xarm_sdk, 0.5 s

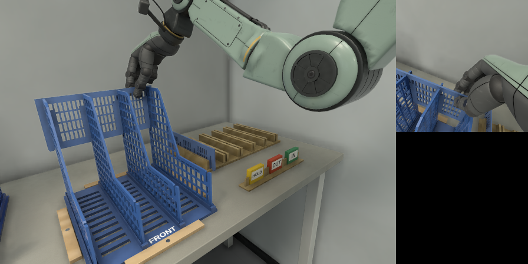R 737 146 247, 4 37 -93, 100 5 6, 0, tips 21 47 148, 32 63 149, 7 63 149, -13 52 68. Camera 134 346 325, 80 -52 -31, -56 -83 -5
arm.set_servo_cartesian([737.1, 145.5, 246.7, 176.4, -21.2, 94.0])
arm.set_gripper_position(0)
arm.move_thumb(20.8, 46.6, 147.7)
arm.move_index(32.0, 63.0, 149.5)
arm.move_middle(7.0, 62.9, 149.1)
arm.move_ring(-13.4, 51.9, 67.8)

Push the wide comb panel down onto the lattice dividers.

arm.set_servo_cartesian([737.3, 146.4, 228.7, 177.2, -21.0, 93.7])
arm.set_gripper_position(1)
arm.move_thumb(23.6, 78.1, 133.0)
arm.move_index(27.0, 46.9, 142.0)
arm.move_middle(6.5, 47.0, 140.3)
arm.move_ring(-13.4, 52.0, 67.8)
